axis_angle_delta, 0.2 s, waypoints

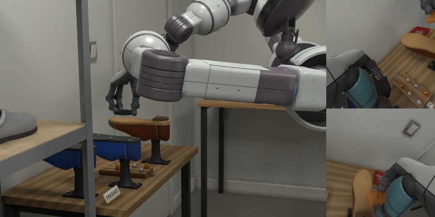R 630 -349 316, 3 1 -100, 76 -65 1, 38, tips 21 28 153, 30 83 155, 5 90 154. L 698 -105 261, 0 -1 -100, -83 56 0, 48, tips 22 -23 153, 30 -91 155, 6 -92 154. Base. Camera 411 1650 567, 9 -98 -17, -100 -9 -1

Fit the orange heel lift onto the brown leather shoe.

right position: -5.7 -0.6 -4.7; rotation: -0.02 0.07 -1.00 15.8; gripper: 2.4; thumb: 0.2 1.4 -0.3; index: -0.1 -0.9 -0.2; middle: 0.1 -0.5 -0.2
left position: 0.0 0.0 0.0; rotation: 0.21 0.32 0.92 0.3; gripper: 3.4; thumb: 0.5 -5.4 -2.1; index: -0.2 3.6 -1.2; middle: 0.0 2.1 -0.6
base: 0.0 0.0 0.0
